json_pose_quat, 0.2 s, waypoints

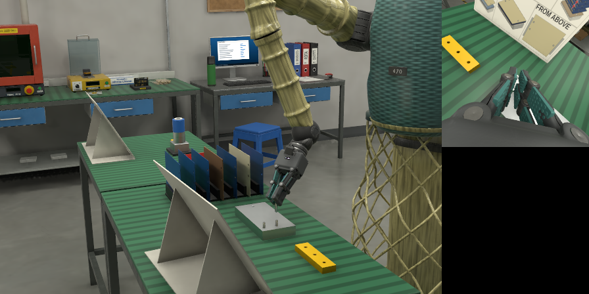R 621 -160 916, 70 3 -71, 3 -100 0, 7. Base. Camera 1854 771 1468, -71 -66 -25, -68 74 -2
{"arm": {"position": [0.621, -0.160, 0.916], "rotation": [0.007, -0.924, -0.016, -0.381], "gripper": 0.007}, "base": [0.000, 0.000, 0.000]}

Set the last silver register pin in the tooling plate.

{"arm": {"position": [0.599, -0.212, 0.913], "rotation": [-0.002, -0.925, 0.008, -0.381], "gripper": 0.000}}
